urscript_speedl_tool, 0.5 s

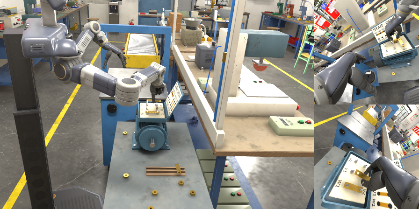R 12 593 1343, 0 100 2, 8 -2 100, 8, tips 15 30 124, 16 61 126, 7 44 68, -10 41 61, -21 40 55. L -219 450 1463, 0 100 0, -93 0 -37, 96, tips 15 12 123, 21 -106 124, 4 -106 125, -13 -107 122, -28 -104 102. Base. Camera 1631, 2 42 91, 100 -5 0

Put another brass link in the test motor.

speedl(in_tool([0.014, 0.038, 0.055, -0.01, 0.01, -0.24]), a=5) # right
rq_move(255) # right
set_thumb([0.000, 0.000, 0.000]) # right
set_index([0.000, 0.000, 0.000]) # right
set_middle([0.000, 0.000, 0.000]) # right
set_ring([0.000, 0.000, 0.000]) # right
set_little([0.000, 0.000, 0.000]) # right
speedl(in_tool([0.001, 0.000, 0.000, 0.00, 0.00, 0.00]), a=5) # left
rq_move(0) # left
set_thumb([0.000, 0.000, 0.000]) # left
set_index([0.000, 0.000, 0.000]) # left
set_middle([0.000, 0.000, 0.000]) # left
set_ring([0.000, 0.000, 0.000]) # left
set_little([0.000, 0.000, 0.000]) # left
set_base([0.000, 0.000, 0.000])
